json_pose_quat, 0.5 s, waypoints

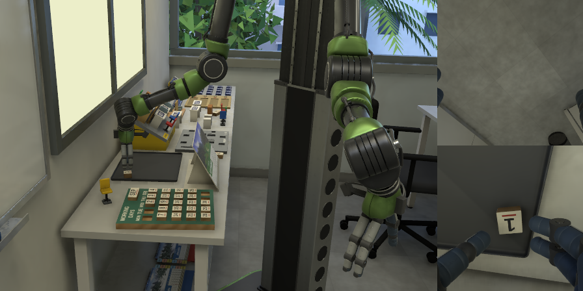R 345 -487 65, 0 0 -100, 49 87 0, 38, tips 0 -28 145, 12 27 147, -12 27 147. L 442 594 234, 0 0 -100, -100 0 0, 126, tips 0 75 145, 12 -74 147, -12 -74 147. Base. Camera 1198 956 720, -64 -69 -33, -74 67 3
{"right": {"position": [0.345, -0.487, 0.065], "rotation": [0.000, -0.251, -0.968, 0.001], "gripper": 0.038, "thumb": [0.000, -0.028, 0.145], "index": [0.012, 0.027, 0.147], "middle": [-0.012, 0.027, 0.147]}, "left": {"position": [0.442, 0.594, 0.234], "rotation": [0.001, 0.707, -0.707, 0.000], "gripper": 0.126, "thumb": [0.000, 0.075, 0.145], "index": [0.012, -0.074, 0.147], "middle": [-0.012, -0.074, 0.147]}, "base": [0.000, 0.000, 0.000]}

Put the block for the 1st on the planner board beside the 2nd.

{"right": {"position": [0.345, -0.487, 0.035], "gripper": 0.036, "thumb": [0.000, -0.026, 0.145], "index": [0.012, 0.024, 0.147], "middle": [-0.012, 0.025, 0.147]}}
